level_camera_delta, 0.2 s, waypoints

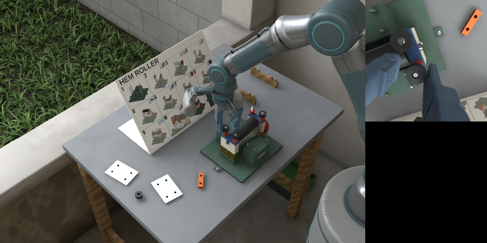R 98 1034 976, 0 100 0, -99 0 -12, 35. Base. Camera 1189, -2 72 70, 100 3 0

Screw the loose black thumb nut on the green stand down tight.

R500499493500456499500 B499499500
